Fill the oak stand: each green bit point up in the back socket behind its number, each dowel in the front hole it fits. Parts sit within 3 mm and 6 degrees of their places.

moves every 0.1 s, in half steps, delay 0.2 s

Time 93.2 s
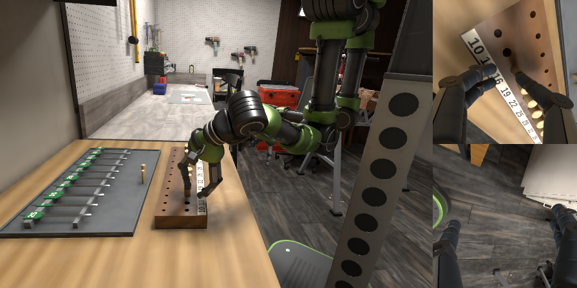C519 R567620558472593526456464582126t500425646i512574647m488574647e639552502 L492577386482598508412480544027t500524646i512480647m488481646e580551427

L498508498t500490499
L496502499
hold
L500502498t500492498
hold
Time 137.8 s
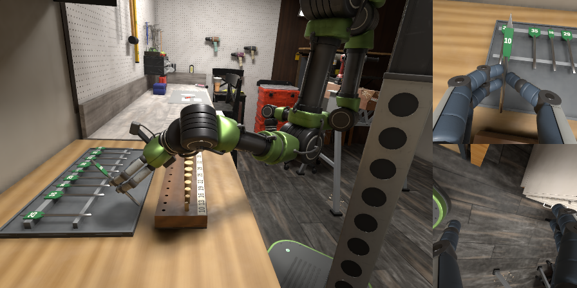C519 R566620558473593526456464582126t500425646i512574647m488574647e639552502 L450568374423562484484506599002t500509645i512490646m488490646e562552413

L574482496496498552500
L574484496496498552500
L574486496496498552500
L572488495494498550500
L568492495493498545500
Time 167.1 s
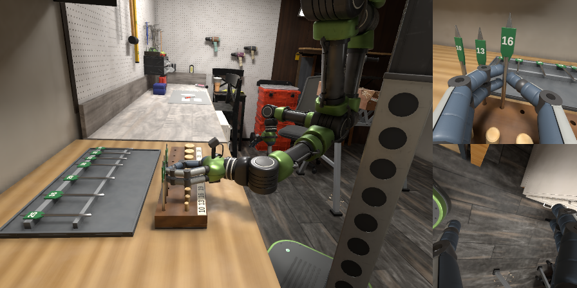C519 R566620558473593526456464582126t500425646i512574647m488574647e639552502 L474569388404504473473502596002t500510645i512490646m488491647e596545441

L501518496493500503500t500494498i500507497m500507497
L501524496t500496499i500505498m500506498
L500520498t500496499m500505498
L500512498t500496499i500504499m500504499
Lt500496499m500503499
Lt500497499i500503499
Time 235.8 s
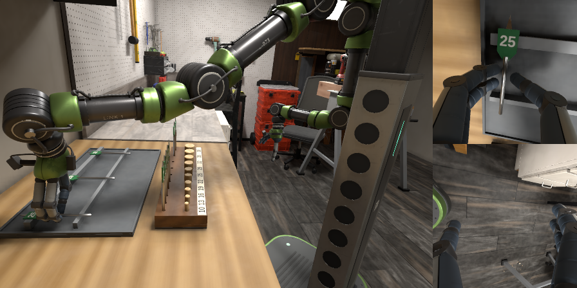C519 R581620574478593530471464589126t500425646i512574647m488574647e642552507 L415586367497599486492514599014t500516645i512485647m488485647e493515399

hold
Lt500495500i500505500m500506499
hold
Lt500495500i500505500m500506500
Lt500495500i500505500m500505500
Lt500499500i500506500m500501500
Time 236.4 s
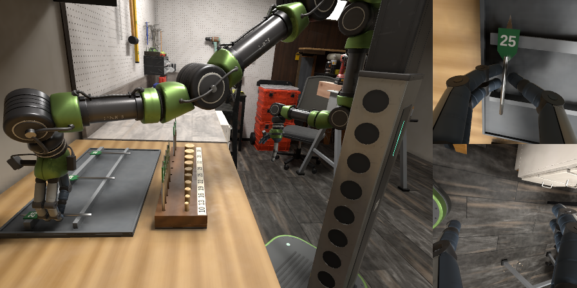C519 R581620574478593530471464589126t500425646i512574647m488574647e642552507 L415586367497599486492514599006t500512645i512489647m488489646e493515399

Lt500496498i500503498m500503498
Lt500492496i500506497m500506497
Lt500488495i500507496m500508497
L502486500t500490495
L502468500t500490496i500508497m500508497
L502448500499500508500m500509496
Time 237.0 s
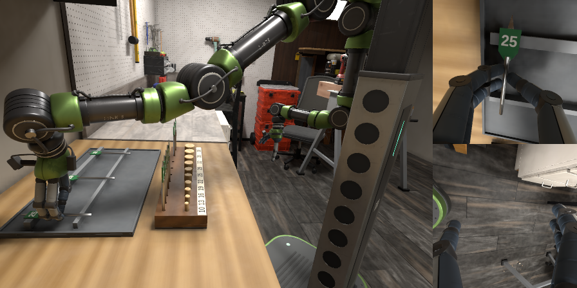C519 R581620574478593530471464589126t500425646i512574647m488574647e642552507 L415586367497599486492514599003t500510645i512491647m488490646e493515399

L506432501497500520500i500509496
L510420504495498534500
L515412506493496543500
L520408511490496547500
L527408519490496549500
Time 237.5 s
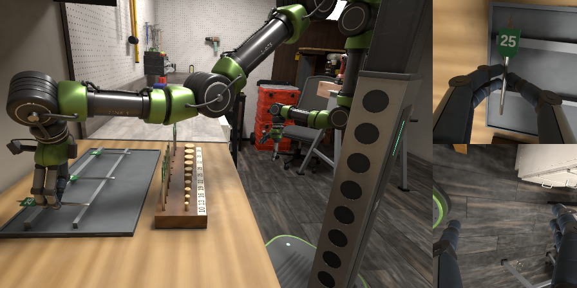C519 R581620574478593530471464589126t500425646i512574647m488574647e642552507 L415577367489598485490514598002t500510645i512491647m488491647e498522401

L536416528490498551500
L548428540492498551500
L561444550492500551500
L573458560494500552500
L579468565494502552500
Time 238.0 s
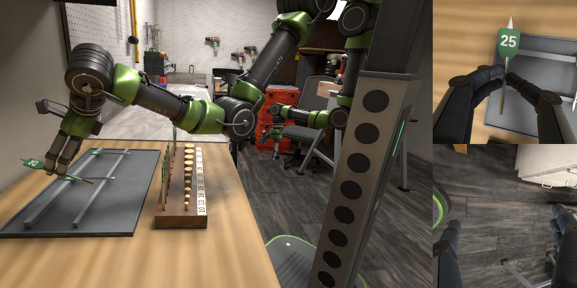C519 R581620574478593530471464589126t500425646i512574647m488574647e642552507 L419559371457588478483516597002t500510645i512491647m488491646e515537409

L582472570494502552500
L584472572494502550500
L586472572494504550500
L589472575494504550500
L591470575494504552500
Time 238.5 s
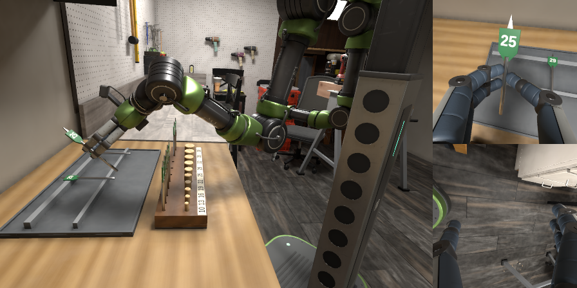C519 R581620574478593530471464589126t500425646i512574647m488574647e642552507 L434552384429566475478513597002t500510645i512491647m488491646e542550424

L595470580496506552500
L596468582498508552500
L600470585498510550500
L603470589498510548500
L598494585501512547500
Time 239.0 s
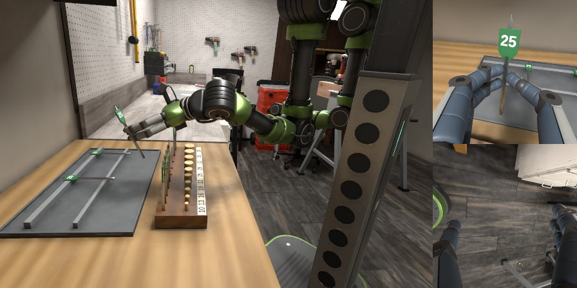C519 R581620574478593530471464589126t500425646i512574647m488574647e642552507 L452545399410536477478508597002t500510645i512491647m488491646e571551445

L585536574501510545500
L562580553502508539500
L539610533501504533500
L520610515500502522500
L507592505500502514500
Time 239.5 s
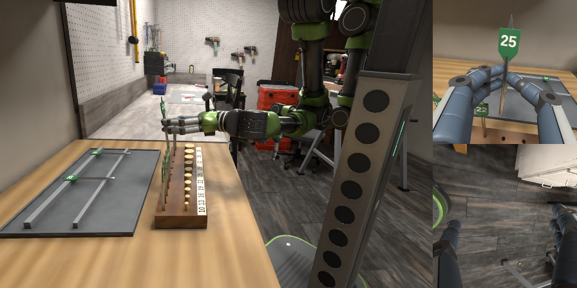C519 R581620574477593530471464589126t500425646i512574647m488574647e642552507 L470547416402506484484502599002t500510645i512491647m488491646e591541466

L502560500
L500532498
L502512498500500500500
hold
hold
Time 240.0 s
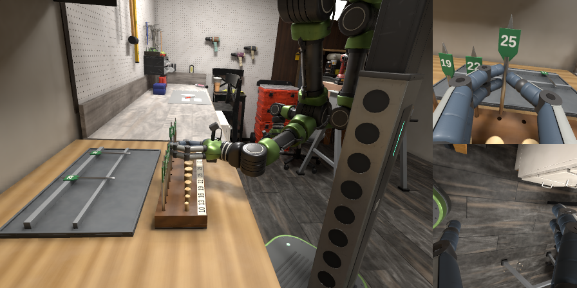C519 R581620574477593530471464589126t500425646i512574647m488574647e642552507 L472563418401495485485500599002t500510645i512491647m488491646e590542466

L500500500
hold
hold
L500506498500496498500
L499514496502494498500
L499518496502494498500
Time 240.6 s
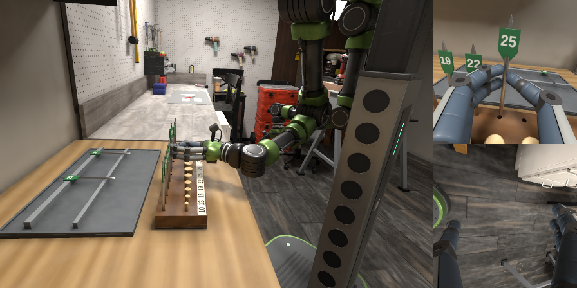C519 R581620574477593530471464589126t500425646i512574647m488574647e642552507 L472564418401496485485500599002t500510645i512491647m488491646e590542465

L498518498
L500516498
L500516498
hold
hold
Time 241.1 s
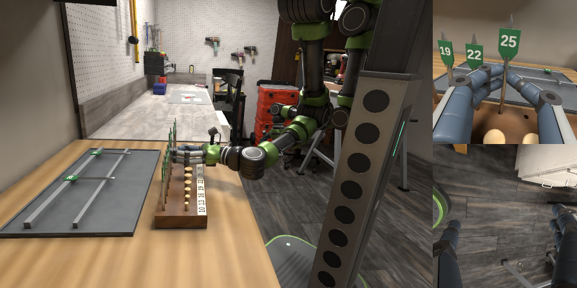C519 R581620574477593530471464589126t500425646i512574647m488574647e642552507 L472567417402497482482499598002t500510645i512491647m488491646e591542465

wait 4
L500502498
hold
hold
hold
L500510498497500506500t500493498i500508497
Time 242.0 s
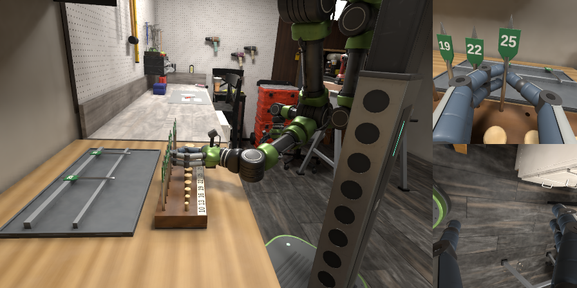C519 R581620574477593530471464589126t500425646i512574647m488574647e642552507 L472569417402497482482499598002t500510645i512491647m488491646e590542464

L503518496494500511500t500495498i500506497m500507497
L503522496494500511500t500496499i500505498m500505498
L502518498t500497499i500504498
L500512498m500504498
Lt500497499i500503499m500503499
Lt500497499
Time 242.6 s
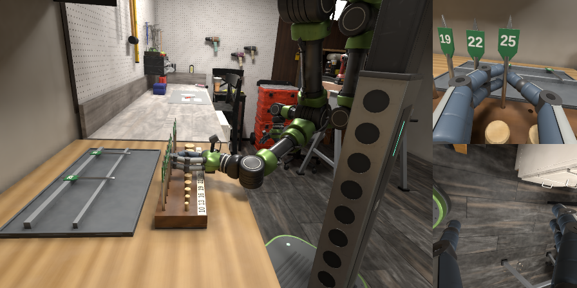C519 R581620574477593530471464589126t500425646i512574647m488574647e642552507 L472572417402491482482501598003t500511646i512490647m488491646e589543463

hold
Lt500498499i500503499m500502499
hold
Lt500499500i500501500m500501500
Lt500499500i500499500m500500501
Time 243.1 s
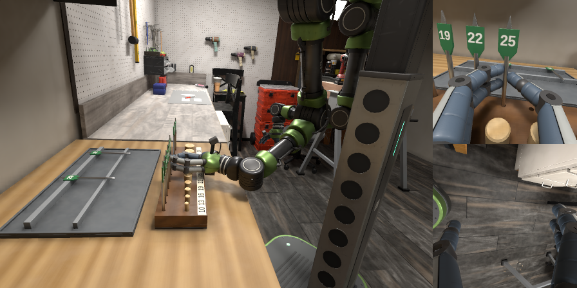C519 R581620574477593530471464589126t500425646i512574647m488574647e642552507 L472572417402491482482501598004t500511646i512490647m488491646e588543463

Lt500501500i500498500m500498500
Lt500503500i500497500m500497500
Lt500504500i500496500m500496500
Lt500504500m500497500
Lm500498500
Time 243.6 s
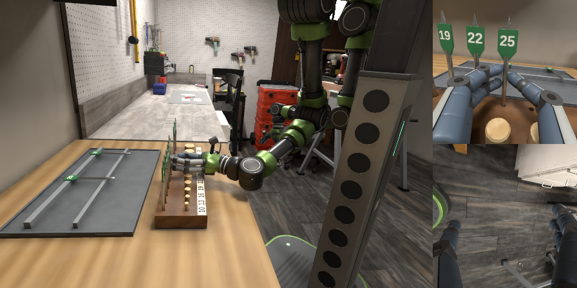C519 R581620574477593530471464589126t500425646i512574647m488574647e642552507 L472572417402491482482501598007t500513646i512488647m488489647e588543463

hold
Lm500499500
hold
Lt500499500
hold
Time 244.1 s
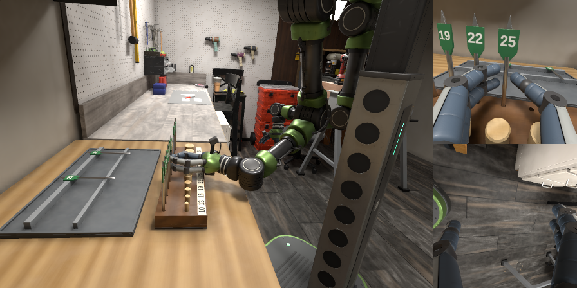C519 R581620574477593530471464589126t500425646i512574647m488574647e642552507 L472572417402491482482501598014t500517646i512485647m488486647e588543463

hold
hold
hold
hold
hold
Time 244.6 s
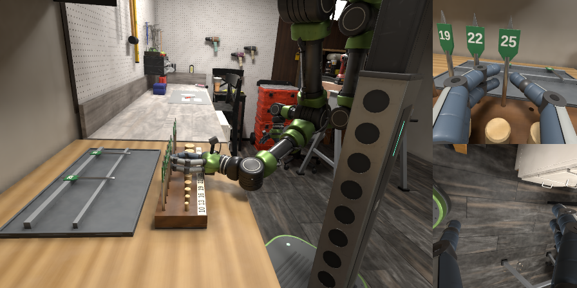C519 R581620574477593530471464589126t500425646i512574647m488574647e642552507 L472572417402491482482501598014t500516646i512485647m488485647e588543463

hold
hold
hold
hold
hold
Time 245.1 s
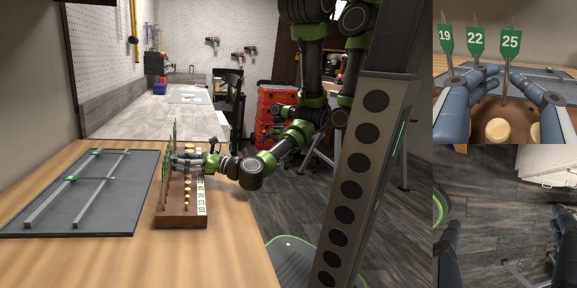C519 R581620574477593530471464589126t500425646i512574647m488574647e642552507 L472572417402491482482501598014t500516646i512485647m488485647e588543463

hold
hold
hold
hold
hold
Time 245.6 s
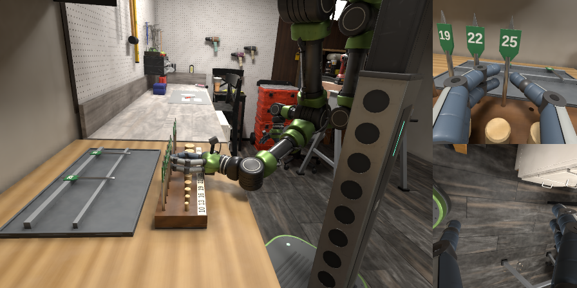C519 R581620574477593530471464589126t500425646i512574647m488574647e642552507 L472572417402491482482501598014t500516646i512485647m488485647e588543463

hold
hold
L518502503
L534502505
L543496509500500498500
L539484510501502494500
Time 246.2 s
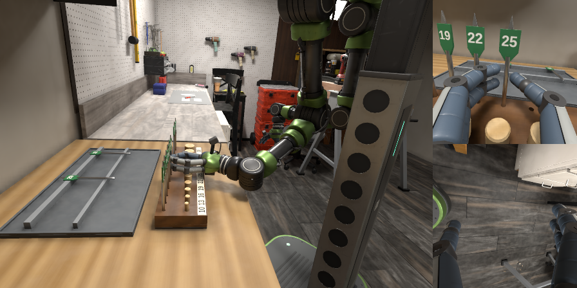C519 R581620574477593530471464589126t500425646i512574647m488574647e642552507 L472572417402491482482501598014t500516646i512485647m488485647e588543463

L531458511503504484500
L523434510504506474500
L517410507506506464500
L512398502507504457500
L499402494508504453500
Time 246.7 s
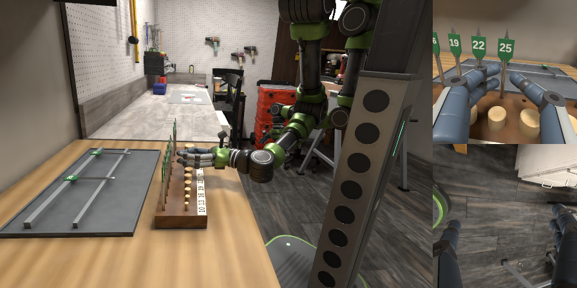C519 R581620574477593530471464589126t500425646i512574647m488574647e642552507 L479568419401498484483501599014t500516646i512485647m488485647e590539472

L484412485508504453500
L461430478508506453500
L438444472506508452500
L414464466506508452500
L397482463508506453500
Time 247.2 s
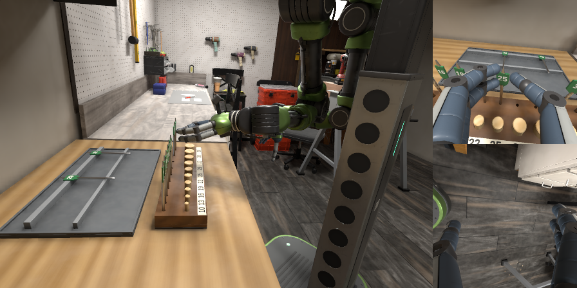C519 R581620574477593530471464589126t500425646i512574647m488574647e642552507 L478550418405530488488501599014t500516646i512485647m488485647e590539471

L385506461508504451500
L381524461508502451500
L378540462508500451500
L380550463508500451500
L384556467508500451500
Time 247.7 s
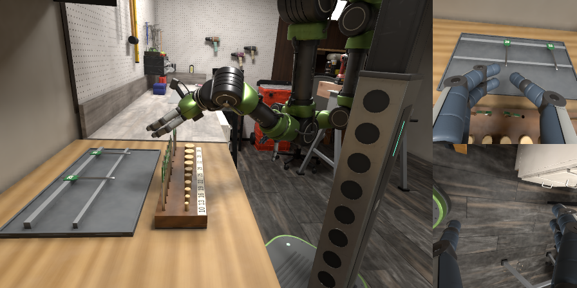C519 R581620574477593530471464589126t500425646i512574647m488574647e642552507 L458548412420560494493501600014t500516646i512485647m488485647e568552442

L387556470506500450500
L393554475504502452500
L400548480504502452500
L407542487504502452500
L414534494502502452500
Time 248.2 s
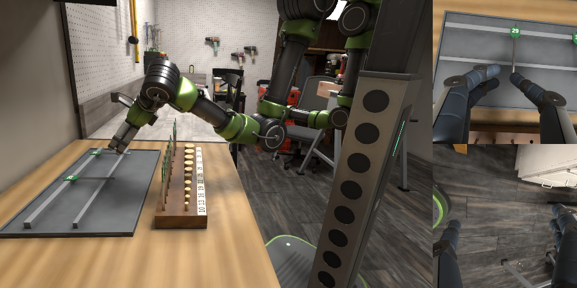C519 R581620574477593530471464589126t500425646i512574647m488574647e642552507 L435560405446584497493499600014t500516646i512485647m488485647e537549424

L420528503502502452500
L429526511500502451500
L443530517501500454500
L456538523501500458500
L471546528502498464500
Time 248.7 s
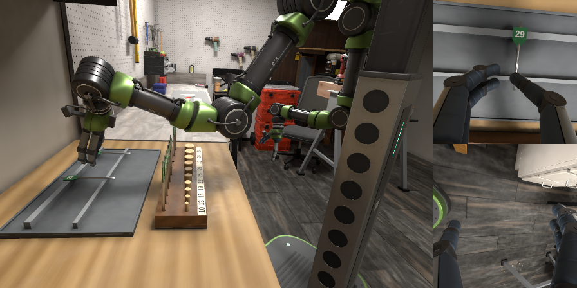C519 R581620574478593530471464589126t500425646i512574647m488574647e642552507 L417569404478597499494500600014t500516646i512485647m488485647e509536417

L481552527503498470500
L493546521503498480500
L498536512502500490500
L503522507501500496500
hold
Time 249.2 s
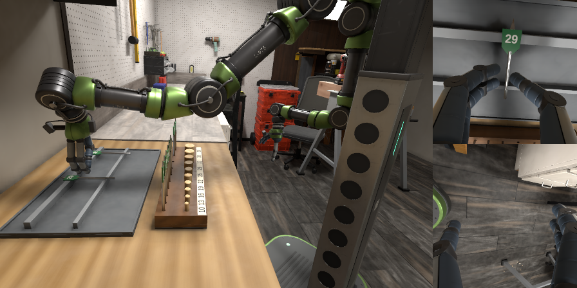C519 R581620574478593530471464589126t500425646i512574647m488574647e642552507 L411578409503600500493500600014t500516646i512485647m488485647e493523416

hold
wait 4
L504496501
hold
hold
L502496500
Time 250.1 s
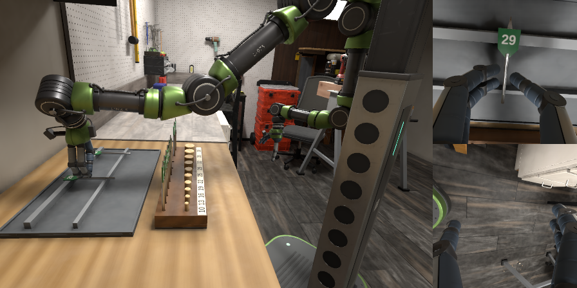C519 R581620574478593530471464589126t500425646i512574647m488574647e642552507 L411581410505600500493500600014t500516646i512485647m488485647e492522416

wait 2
L504510501
L504522503500498500500
L504528503
L502522500
L502512500
hold
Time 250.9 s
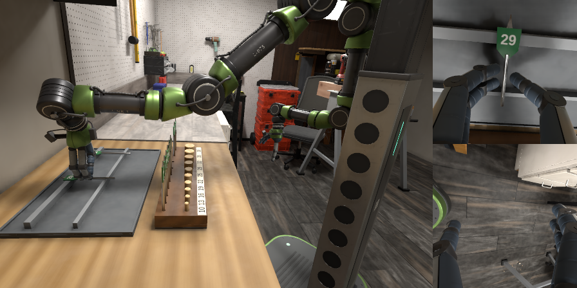C519 R581620574478593530471464589126t500425646i512574647m488574647e642552507 L411584411505600500492500600014t500516646i512485647m488485647e492523416

hold
hold
hold
Lt500494500i500506500m500506500
hold
Lt500494500i500506500m500506500
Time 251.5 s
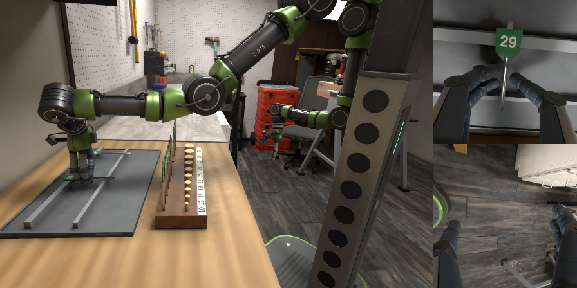C519 R581620574478593530471464589126t500425646i512574647m488574647e642552507 L411586411505600500492500600013t500516646i512485647m488485647e492523416

Lt500496499i500506499m500506499
L502488500t500496498i500503498m500503498
L502470500t500492496i500506497m500506497
L504446501499500508500t500488494i500508496m500508496
L508422501499500520500i500509496
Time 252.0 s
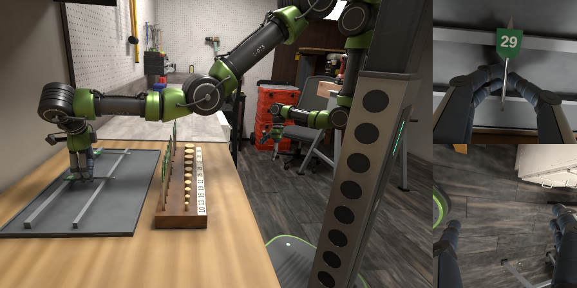C519 R581620574478593530471464589126t500425646i512574647m488574647e642552507 L411585411505600500492500600004t500511646i512490647m488490647e492523416

L514404502497500534500
L522394503497500544500
L535392508496500548500
L549398512496500550500
L568414519496500552500
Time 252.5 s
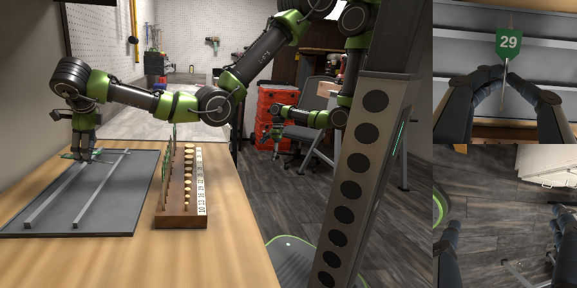C519 R581620574478593530471464589126t500425646i512574647m488574647e642552507 L412569411487599499492500600002t500510645i512490647m488490647e500530418

L585434524494502552500
L600450530496502552500
L608460532496504550500
L610464532496504550500
L610468532496504550500
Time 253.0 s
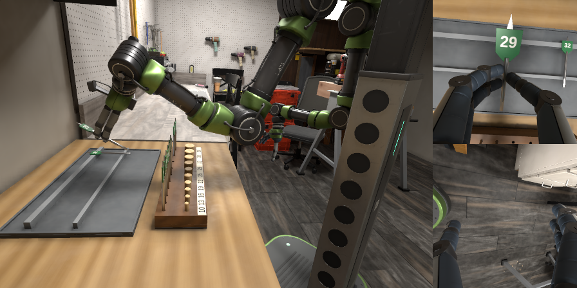C519 R581620574478593530471464589126t500425646i512574647m488574647e642552507 L426554415453588496493500600002t500510645i512490647m488490647e523544423

L610468532496504552500
L610468532498504552500
L610468534498504552500
L608468533498504550500
L606478531498504550500
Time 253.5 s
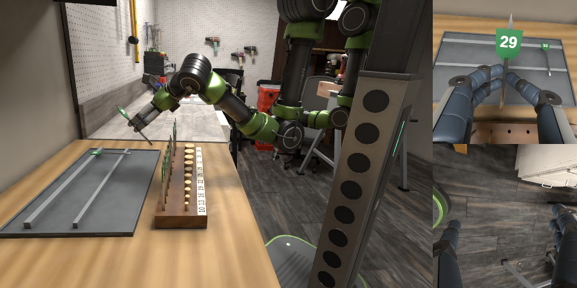C519 R581620574478593530471464589126t500425646i512574647m488574647e642552507 L447547421425565496496500600002t500510645i512490647m488490647e556552434

L603496529498506550500
L589528524498504550500
L566562519500504553500
L543588511500502551500
L523600506498500548500
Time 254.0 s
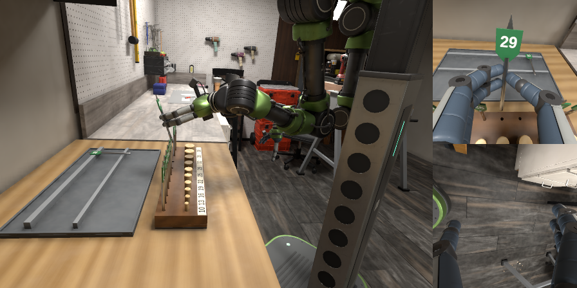C519 R581620574477593530471464589126t500425646i512574647m488574647e642552507 L467545427406535499499500600002t500510645i512490647m488490647e588546454

L514594500498498540500
L508578499500498528500
L504552499499500516500
L500528498
hold
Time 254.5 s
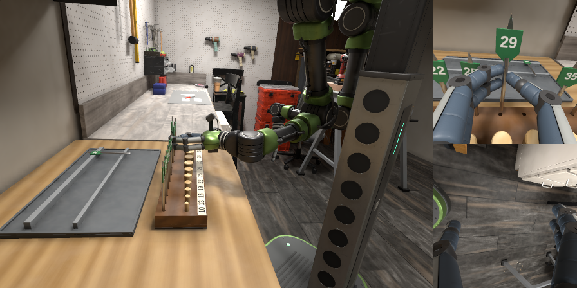C519 R581620574477593530471464589126t500425646i512574647m488574647e642552507 L472563429400507499499500600002t500510645i512490647m488490647e594541463

hold
hold
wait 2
Lt500490496m500509496
L500500498
hold
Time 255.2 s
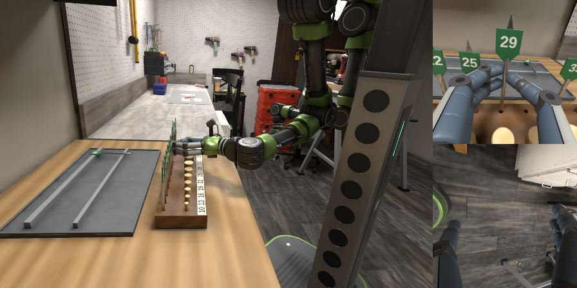C519 R581620574477593530471464589126t500425646i512574647m488574647e642552507 L471565429400506499499500600002t500510645i512490647m488490647e593541463

hold
L498502498500504500500
L499504496498508498500
L499506496498510498500
L500510498
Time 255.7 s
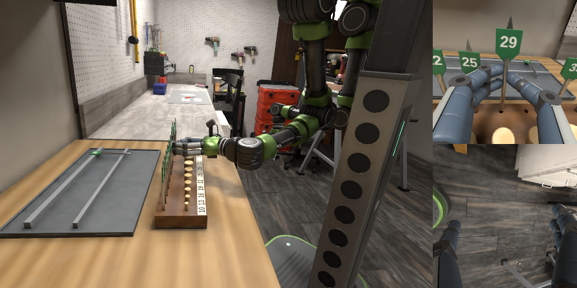C519 R581620574477593530471464589126t500425646i512574647m488574647e642552507 L471565428400506500500500600002t500510645i512491647m488491646e593541463

L500514500
L502516500
L502512498
hold
L500502498
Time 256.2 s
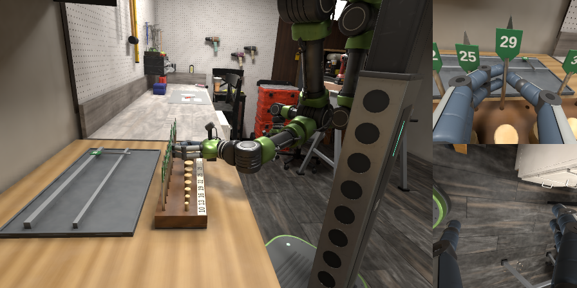C519 R581620574477593530471464589126t500425646i512574647m488574647e642552507 L471568428400507504504501600002t500510645i512491647m488491646e590543462

hold
hold
hold
L500508498498500502500t500491496i500508497m500508497
L500516498495500503500t500493498i500506498m500506498
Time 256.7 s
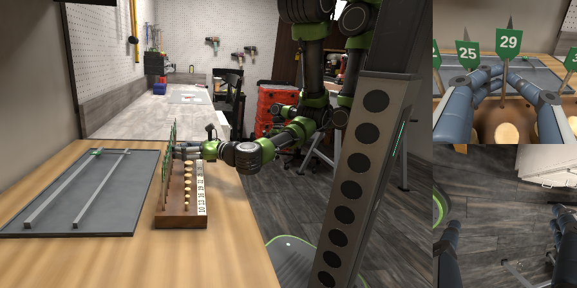C519 R581620574477593530471464589126t500425646i512574647m488574647e642552507 L471568428400507504504501600002t500510645i512491647m488491646e590543462

L500522498t500495498i500505498m500505498
L502520498t500496498i500504498m500504498
Lm500503499
L502506498t500496499i500503499
Lm500502499
